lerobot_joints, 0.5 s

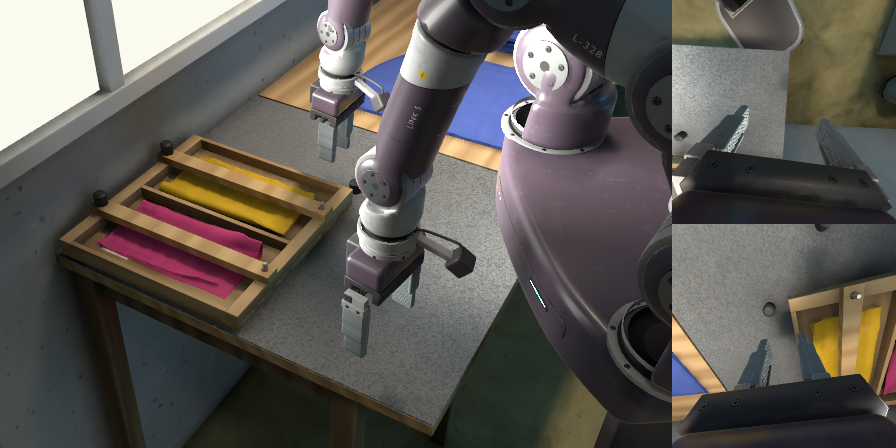R joints 50 47 13 106 0 10 -14, 308 -483 94, 4 -4 -100, 59 80 -1, 38. L joints -43 21 38 105 0 16 0, 296 -29 143, 0 0 -100, 68 74 0, 94. Torso joints 772. Base. Camera 435 644 849, -9 -77 -63, -99 10 2
{"right_j1.pos": 50.0, "right_j2.pos": 47.0, "right_j3.pos": 13.3, "right_j4.pos": 105.8, "right_j5.pos": 0.3, "right_j6.pos": 10.5, "right_j7.pos": -13.9, "right_grip.pos": 40, "left_j1.pos": -42.6, "left_j2.pos": 20.8, "left_j3.pos": 37.7, "left_j4.pos": 105.4, "left_j5.pos": 0.3, "left_j6.pos": 15.7, "left_j7.pos": -0.3, "left_grip.pos": 100, "t1.pos": 772.0, "forward.pos": 0.0, "left.pos": 0.0, "turn_left.pos": 0.0}

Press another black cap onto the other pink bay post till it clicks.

{"right_j1.pos": 54.3, "right_j2.pos": 51.9, "right_j3.pos": 16.2, "right_j4.pos": 104.4, "right_j5.pos": -0.9, "right_j6.pos": 7.2, "right_j7.pos": -17.1, "right_grip.pos": 40, "left_j1.pos": -42.5, "left_j2.pos": 20.7, "left_j3.pos": 37.8, "left_j4.pos": 105.4, "left_j5.pos": 0.2, "left_j6.pos": 15.6, "left_j7.pos": -0.2, "left_grip.pos": 100, "t1.pos": 772.1, "forward.pos": 0.0, "left.pos": 0.0, "turn_left.pos": 0.0}
